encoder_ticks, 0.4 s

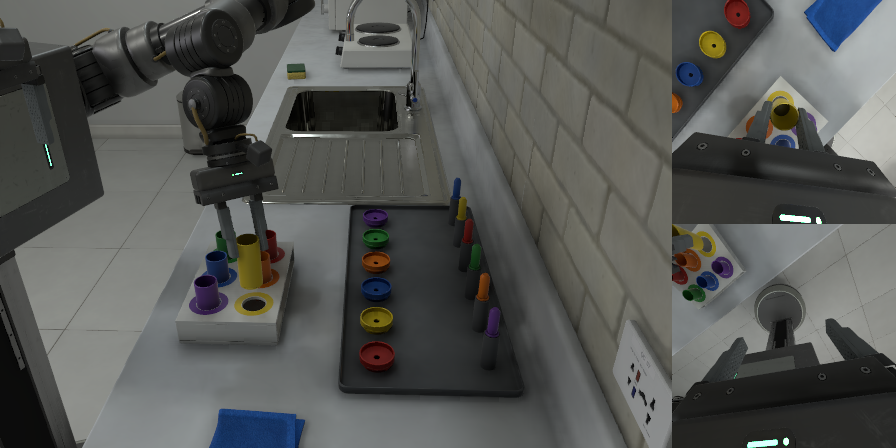R joints 146 22 -84 126 -74 57 -154, 295 -113 342, 0 0 -100, 0 -100 0, 110. L joints 115 22 -99 121 -68 3 151, 486 80 149, 26 -22 -94, -64 -77 0, 34. Torso joints 717. Base. Camera 909 -556 606, -35 80 -49, 92 40 -2
3704,2299,1097,3485,1210,2693,300,110,3355,2300,922,3425,1269,2080,3769,34,717,0,0,2048

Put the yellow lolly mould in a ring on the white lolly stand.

3705,2299,1097,3485,1211,2693,301,110,3296,2294,897,3433,1281,2007,3764,31,717,0,0,2048
